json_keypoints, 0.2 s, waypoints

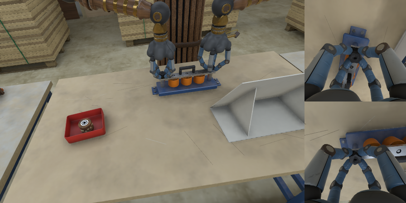R 566 -144 107, 0 0 -100, 68 73 0, 28, tips 0 -24 177, 24 0 177, 1 24 177, -24 0 178. L 533 104 106, 0 0 -100, 41 91 0, 28, tips 0 24 177, 24 0 177, 0 -24 177, -24 1 177. Base. Camera 1288 -147 612, -72 -6 -69, -1 100 -8
{"right": {"points": [566.0, -144.7, 226.9, 549.5, -161.8, 106.9, 582.2, -127.0, 106.9], "thumb": [0.0, -23.6, 177.2], "index": [23.7, -0.2, 177.1], "middle": [0.8, 23.8, 177.4], "ring": [-23.7, 0.0, 177.5]}, "left": {"points": [532.9, 103.3, 226.4, 542.7, 125.4, 106.5, 523.1, 81.7, 106.4], "thumb": [0.0, 23.6, 177.0], "index": [23.7, 0.0, 177.1], "middle": [-0.1, -23.9, 177.1], "ring": [-23.7, 0.6, 177.0]}, "base": [0.0, 0.0, 0.000]}

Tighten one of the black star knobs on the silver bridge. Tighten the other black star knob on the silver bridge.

{"right": {"points": [566.3, -145.0, 228.3, 551.0, -151.3, 108.4, 581.2, -138.0, 108.3], "thumb": [0.0, -7.6, 168.1], "index": [0.7, 1.5, 164.1], "middle": [-1.0, -0.1, 163.4], "ring": [0.3, -1.5, 163.5]}, "left": {"points": [533.0, 103.1, 227.7, 545.2, 114.6, 107.7, 521.0, 92.1, 107.7], "thumb": [0.0, 5.9, 166.4], "index": [-2.6, 1.2, 161.0], "middle": [2.2, 3.0, 161.1], "ring": [3.5, -0.6, 160.5]}}
